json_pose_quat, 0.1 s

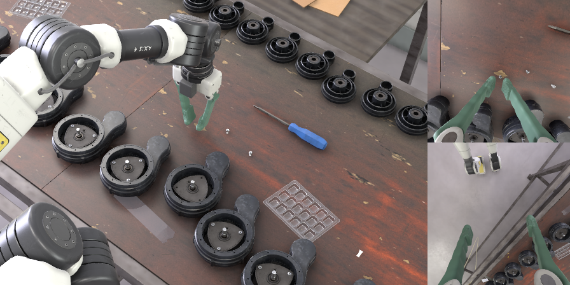R 425 86 265, 0 0 -100, 0 100 0, 124. L 628 730 35, -1 -1 -100, 77 -64 0, 16. Camera 503 -343 1241, 10 64 -77, 99 -12 3
{"right": {"position": [0.425, 0.086, 0.265], "rotation": [0.001, 0.000, 1.000, 0.000], "gripper": 0.124}, "left": {"position": [0.628, 0.730, 0.035], "rotation": [0.001, 0.905, 0.426, -0.004], "gripper": 0.016}}

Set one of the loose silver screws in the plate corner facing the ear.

{"left": {"position": [0.629, 0.730, 0.032], "rotation": [0.002, 0.904, 0.427, 0.002]}}
